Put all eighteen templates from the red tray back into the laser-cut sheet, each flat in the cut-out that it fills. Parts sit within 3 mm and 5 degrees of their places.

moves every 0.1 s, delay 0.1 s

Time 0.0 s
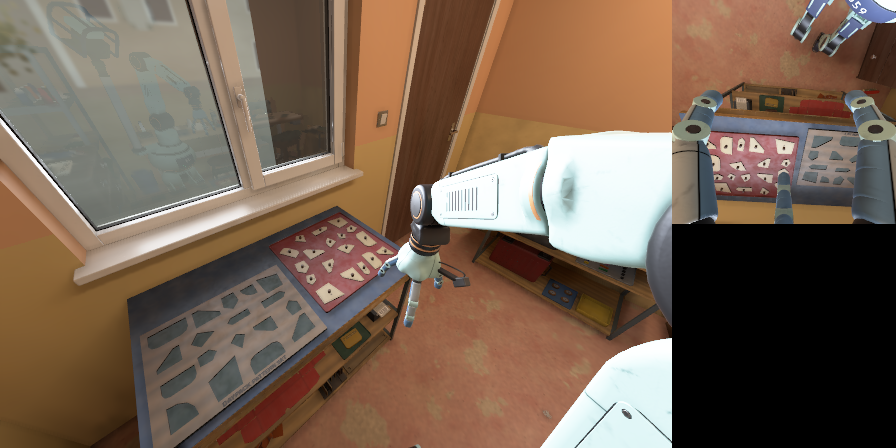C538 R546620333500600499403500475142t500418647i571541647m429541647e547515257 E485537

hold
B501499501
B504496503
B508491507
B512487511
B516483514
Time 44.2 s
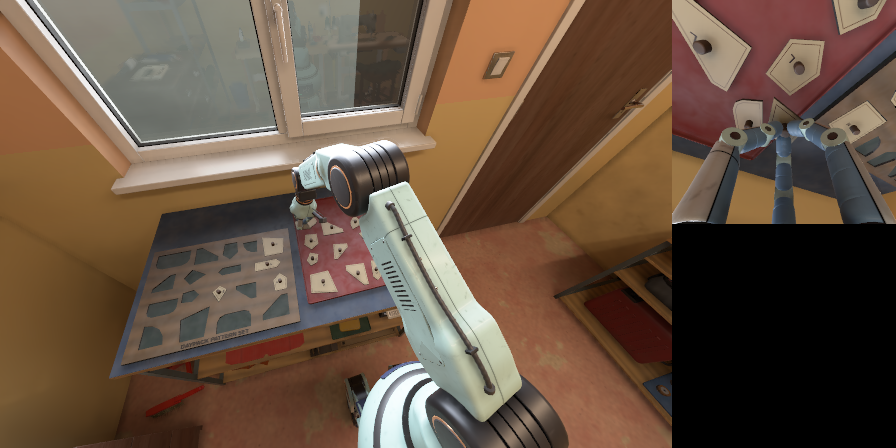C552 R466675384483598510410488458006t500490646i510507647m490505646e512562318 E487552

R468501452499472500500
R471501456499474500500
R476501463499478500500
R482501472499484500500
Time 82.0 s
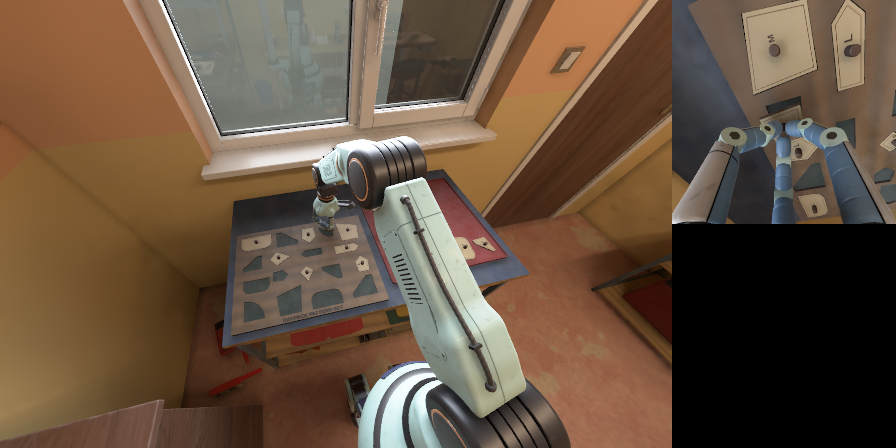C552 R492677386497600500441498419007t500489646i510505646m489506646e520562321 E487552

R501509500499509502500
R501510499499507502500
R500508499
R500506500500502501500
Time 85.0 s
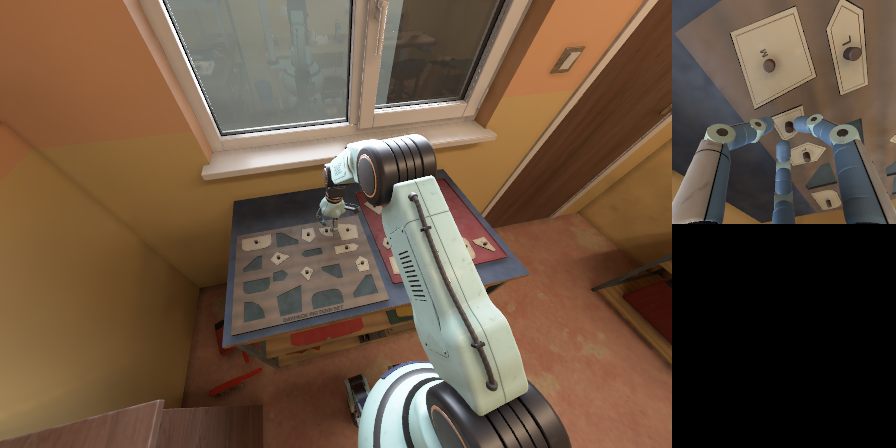C552 R497678387491600500433494426026t500479646i518510646m481510647e524561323 E487552

R552494515499506498500
R558497517500507498500
R560499517500508498500
R559500517500508498500
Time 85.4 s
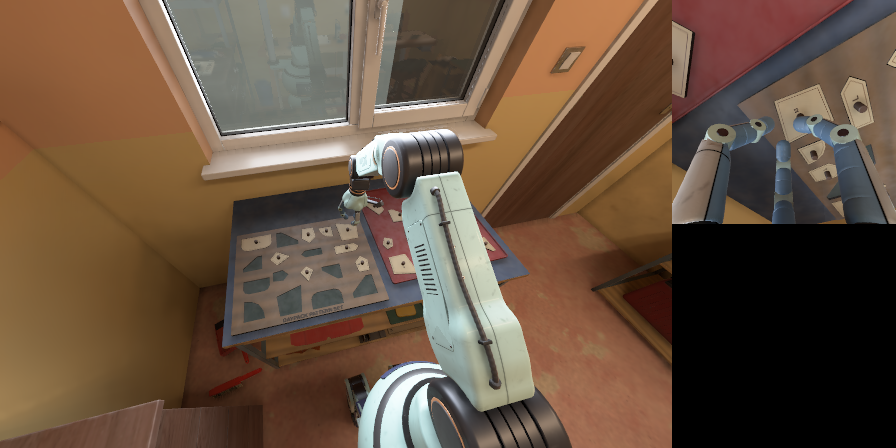C552 R520676393493600500426495433026t500479646i518510646m481510647e534560325 E487552

R559501517500508497500
R558501517500507497500
R560500517500508497500
R556501516500507498500
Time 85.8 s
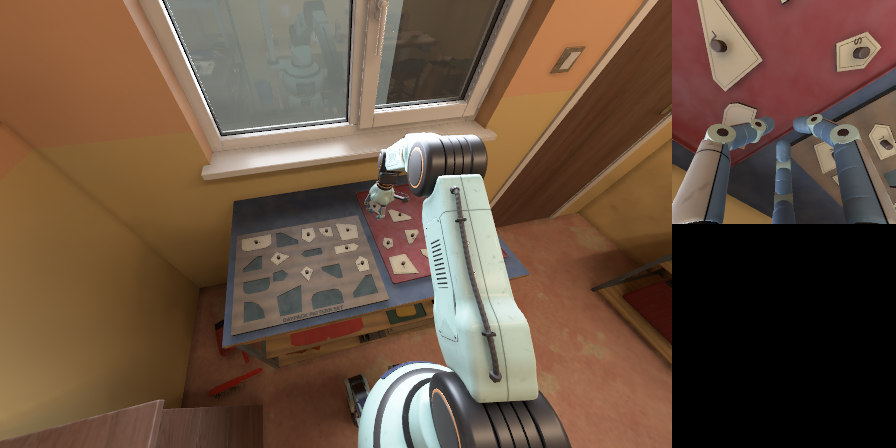C552 R546676401497600500418497442026t500479646i518510646m481510647e547563328 E487552

R550503514500506498500
R540505511500505498500
R529505509500504498500
R518505506
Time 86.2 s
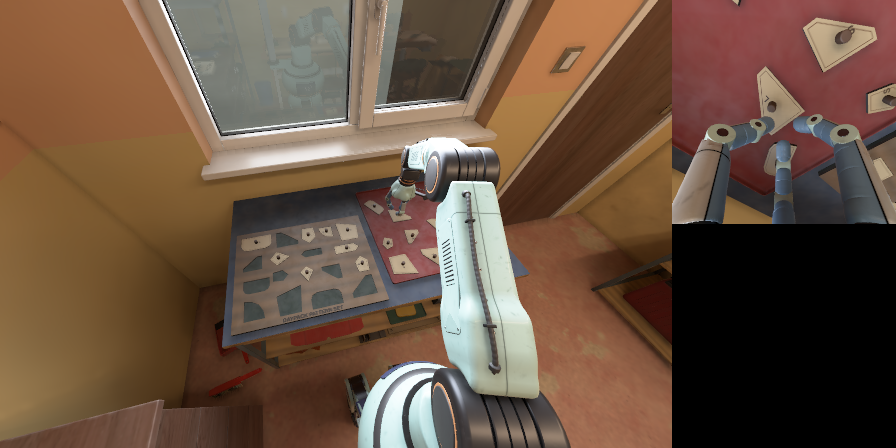C552 R567677406499600500414499450026t500479646i518510646m481510647e557571331 E487552

R510504503500501499500
R505502501
hold
R500501500
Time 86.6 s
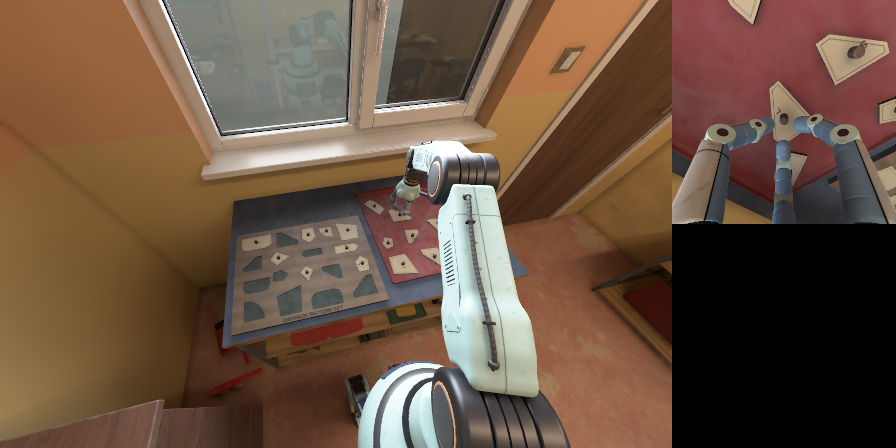C552 R571679407500600500413500451026t500479646i518510646m481510647e560574332 E487552

hold
hold
R500504500
R500509500501501500500t500505500i497498500m505498499
R500513500
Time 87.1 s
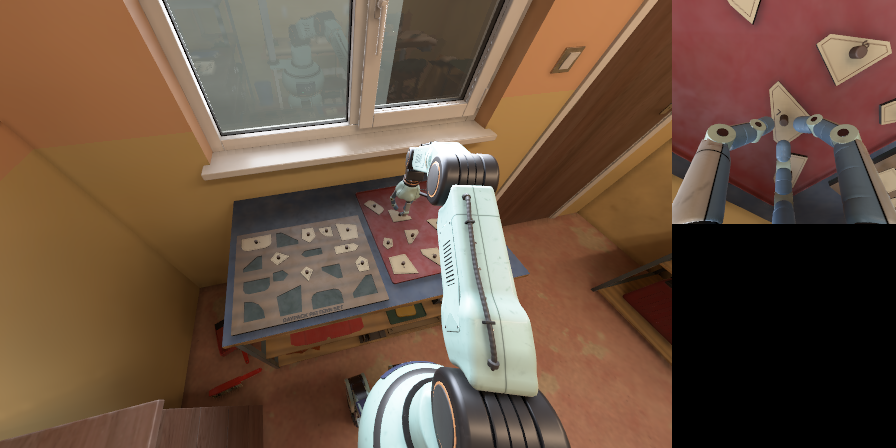C552 R571680407500600500413500451026t500479646i518510646m482510647e560575332 E487552

R500513500500500500500t500505500i497498501m505498500
R500510500t500505500i496498500m504498500
R500507500t500505500i496498500m504498500
Rt500505500i495498500m504497500
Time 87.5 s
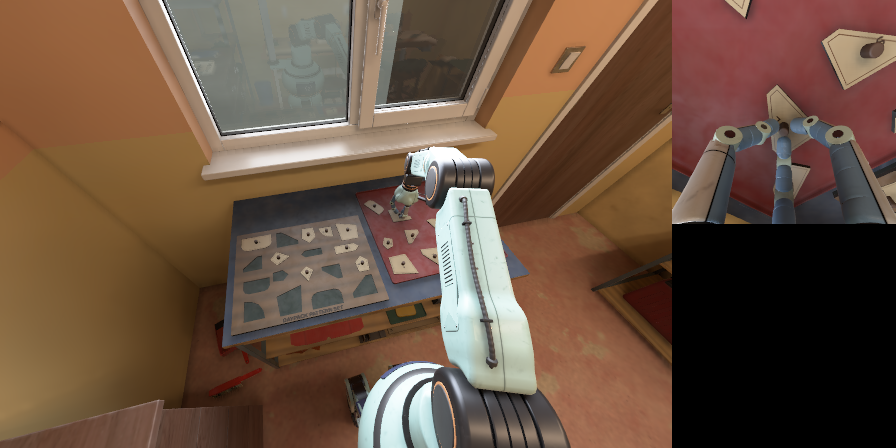C552 R571685407500600500412500452014t500486647i515508647m487507647e560578333 E487552

Rt500505500i496498500m504498500
Rt500501500i498499500m501500500
Rt500504497i494496496m506496496
Rt500509494i488493492m512493492
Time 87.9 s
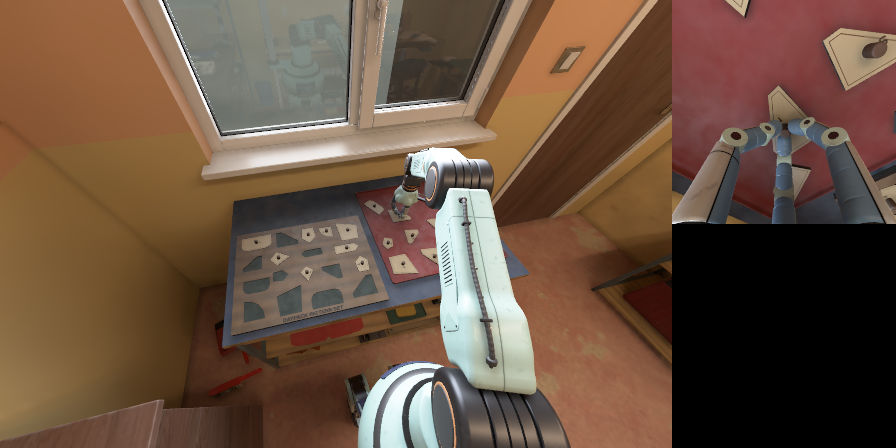C552 R571685407500600500413500452010t500488647i512507647m489507647e560578333 E487552

R500497500t500513492i484491489m516490489
R499492500
R495486499t500512494i485492491m515492491
R488483497
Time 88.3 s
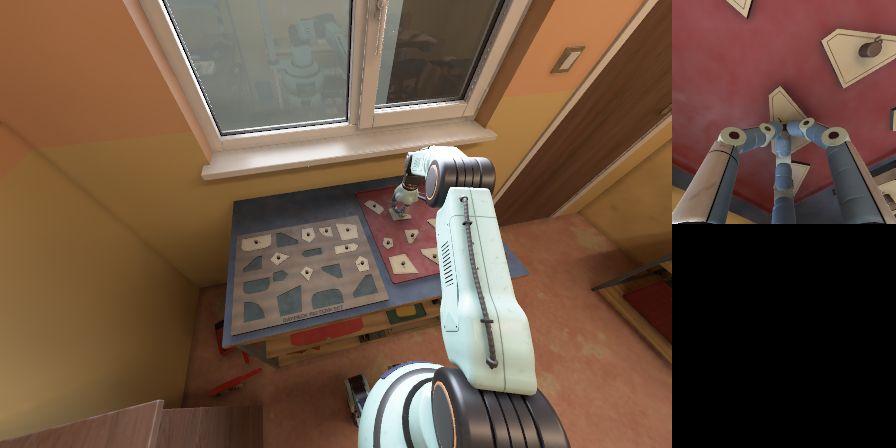C552 R570683407500600500412500452006t500490645i511506646m490505646e560577333 E487552

R476483493
R464486490
R453489487
R444493485
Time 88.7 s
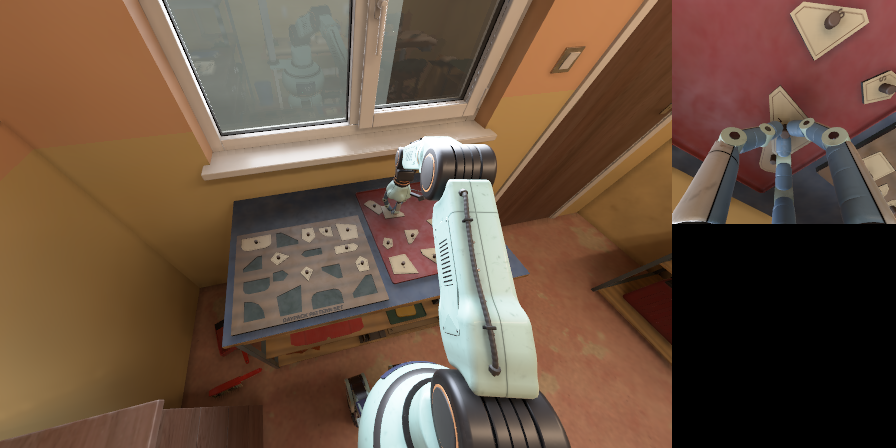C552 R558676404500600500412501452006t500490646i511506646m490505646e554569330 E487552

R441496485
R439499484
R439500483500499501500
R440500484
